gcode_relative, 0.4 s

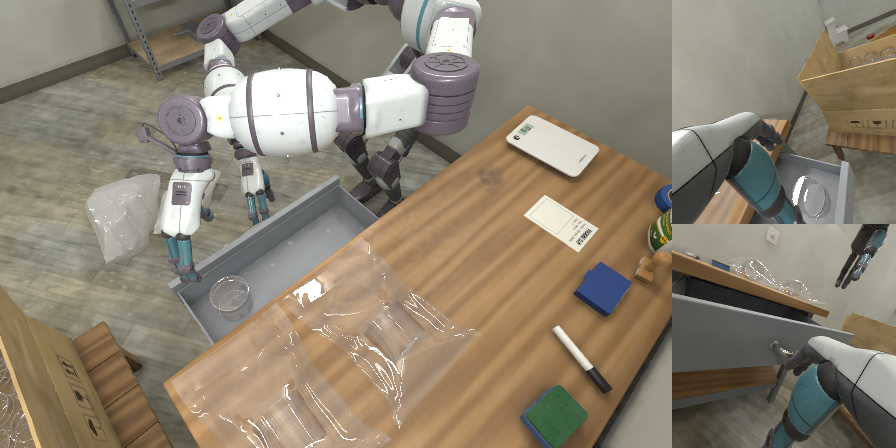R 707 125 656, 0 34 -94, 65 72 26, 119, tips 21 -14 152, 29 127 154, 5 129 155. L 951 287 913, -1 0 -100, -72 -70 1, 119, tips 21 14 152, 29 -130 153, 6 -130 154. Camera 1011 771 1544, -39 -43 -81, -75 67 1

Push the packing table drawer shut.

T1 G91 G1 X0.5 Y87.6 Z0.2
T1 M100 (index) 0.2 1.2 -0.3
T1 M100 (middle) 0.5 1.3 0.3
T2 G91 G1 X0.0 Y0.2 Z0.0
